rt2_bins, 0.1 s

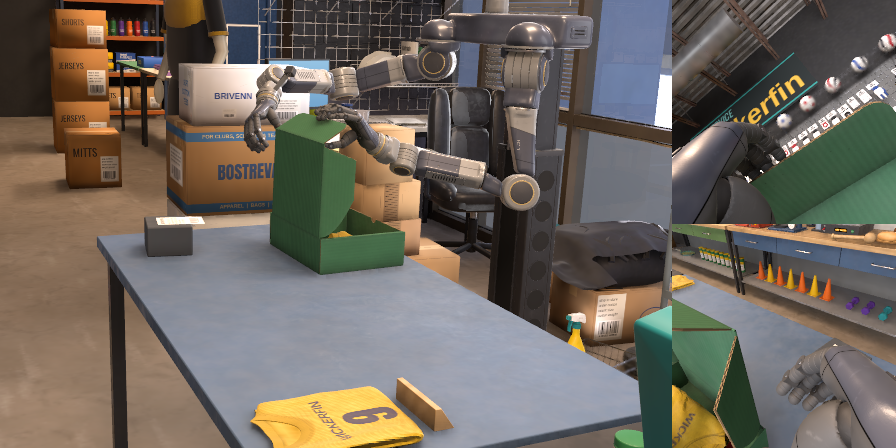R 623 -126 1054, -20 58 -79, 93 37 3, 50, tips 15 14 125, 21 80 125, 4 79 125, -13 80 122, -28 81 109. L 581 89 1114, 98 -1 -17, -17 0 -98, 61, tips 15 -10 125, 21 -92 122, 3 -81 126, -13 -83 122, -28 -84 110. Base. Camera 1442 1994 1385, -42 -88 -23, -91 42 3

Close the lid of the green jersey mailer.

0 128 128 128 128 128 128 122 128 128 128 128 128 128 128 128 128 128 128 128 128 128 128 128 128 131 128 134 129 81 128 128 128 128 129 129 128 127 128 128 128 128 128 128 128 128 128 128
